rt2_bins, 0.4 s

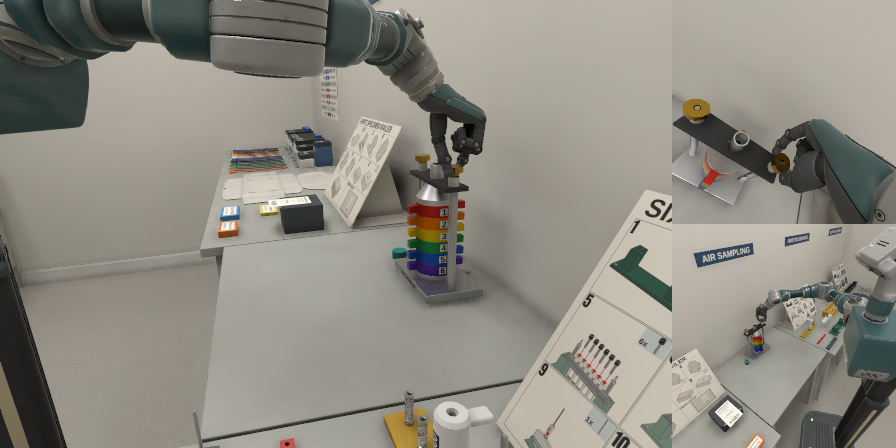R 576 -371 241, 0 0 -100, 89 -45 0, 5, tips 2 33 125, 29 61 125, 6 45 69, -10 42 62, -21 41 56. Base. Camera -11 -833 388, 56 77 -31, 80 -60 -5

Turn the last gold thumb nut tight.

0 128 128 128 128 128 128 255 132 129 126 124 129 127 128 128 128 128 128 128 128 128 128 128 128 128
